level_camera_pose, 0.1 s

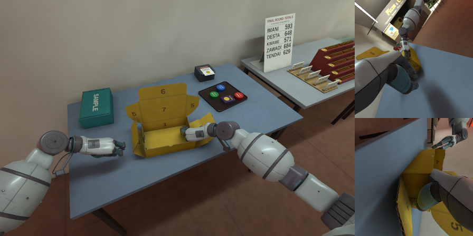R 64 727 583, -21 62 75, -96 2 -28, 0, tips 18 48 152, 25 66 153, 5 65 154. L -275 674 412, 19 92 35, -96 25 -15, 7, tips 21 -44 153, 30 -72 154, 5 -72 154. Base. Head -10 47. Camera 751, 0 73 68, 100 0 0
R516682396479562575404502472000t500500500i500500500m500500500 L431669353519592535404525485007t500500500i500500500m500500500 B500500500 E500500

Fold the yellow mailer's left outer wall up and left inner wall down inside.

R516684396477559578404501471000t508535484i504479490m502489495 L430670366523593530405529485007m500499500
